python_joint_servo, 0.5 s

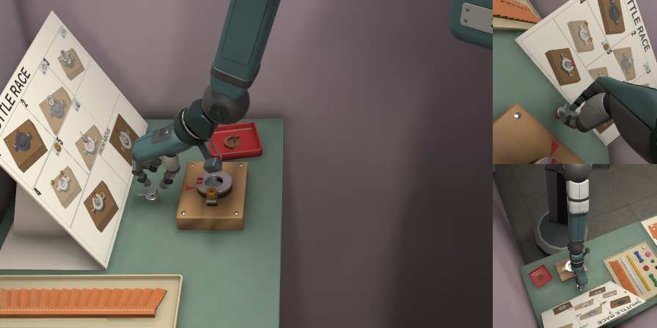R joints -24 98 65 -29 -17, 624 252 42, 24 -9 -97, 79 60 14, 6, tips 15 32 125, 15 62 125, 6 44 74. Torso joints 937. Base. Camera -212 913 861, 54 -59 -60, -75 -65 -4
arm.servo_j([-0.413, 1.704, 1.132, -0.507, -0.295])
arm.gripper.move(0.006)
arm.move_thumb(0.015, 0.032, 0.125)
arm.move_index(0.015, 0.062, 0.125)
arm.move_middle(0.006, 0.044, 0.074)
torso.move(0.937)
base.move(0.000, 0.000, 0.000)

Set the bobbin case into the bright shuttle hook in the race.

arm.servo_j([-0.421, 1.751, 1.074, -0.496, -0.292])
arm.gripper.move(0.005)
arm.move_thumb(0.015, 0.035, 0.125)
arm.move_index(0.016, 0.059, 0.125)
